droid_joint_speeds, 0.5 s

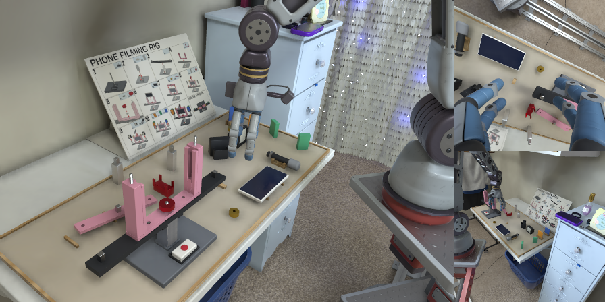R joints 24 12 125 2 42 -89, 665 -161 1007, 3 2 -100, 44 90 3, 84, tips 19 -50 147, 18 50 147, -18 50 147, -18 -50 147. Torso joints 420. Base. Camera 940 519 1429, -28 -80 -52, -96 28 7

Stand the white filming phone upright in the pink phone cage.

[0.27, 0.23, 0.32, -0.05, -0.53, -1.70, 0.33, 0.000, 0.000, 0.000, 0.000, 0.000, 0.000, 0.000, 0.000, 0.000, 0.000, 0.000, 0.000, 0.000, 0.000, 0.000, 0.000]
